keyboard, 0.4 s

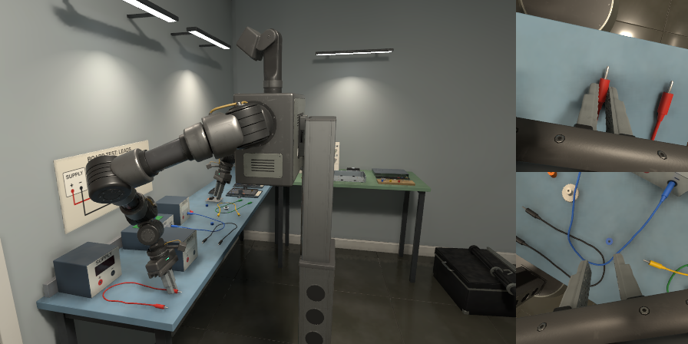R -213 468 1517, -29 94 -18, -51 1 86, 30. L -298 615 926, 28 96 -8, -26 0 -97, 11. Base. Camera 630, 0 22 97, 100 1 0

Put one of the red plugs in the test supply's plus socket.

L> a2 r58 w13 q11 x11
